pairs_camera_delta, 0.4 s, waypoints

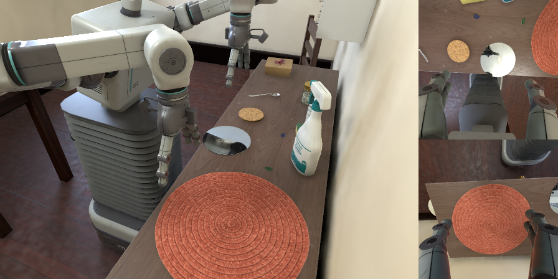R -68 41 624, 1 80 60, 38 -56 74, 126, tips 0 -74 146, 12 72 147, -12 72 147. L 88 -212 881, 0 80 60, -39 56 -74, 126, tips 0 75 145, 12 -74 147, -12 -74 147. Camera 600, 0 -80 -60

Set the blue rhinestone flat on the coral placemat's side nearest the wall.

R: position x=+6 y=+39 z=+22 rotation rx=-3.6 ry=+1.7 rz=-8.3 grip=-30 thumb thumb_x=+0 thumb_y=+16 thumb_z=+0 index index_x=+0 index_y=-20 index_z=+0 middle middle_x=+0 middle_y=-20 middle_z=+0 | L: position x=+17 y=-26 z=+35 rotation rx=-0.1 ry=+0.0 rz=+0.0
